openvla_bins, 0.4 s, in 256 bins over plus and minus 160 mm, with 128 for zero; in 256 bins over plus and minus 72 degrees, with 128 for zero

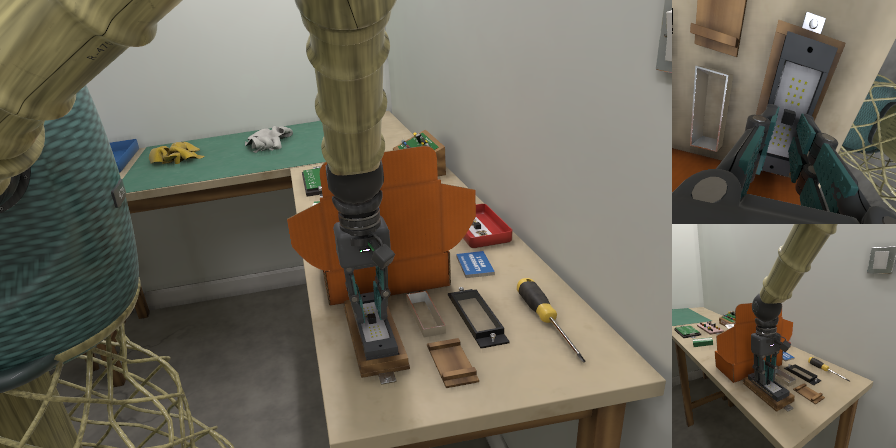R 55 133 867, 12 89 43, -99 16 -6, 24. Camera 549, -12 -90 -42

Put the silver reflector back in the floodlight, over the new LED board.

133 109 121 128 128 128 55
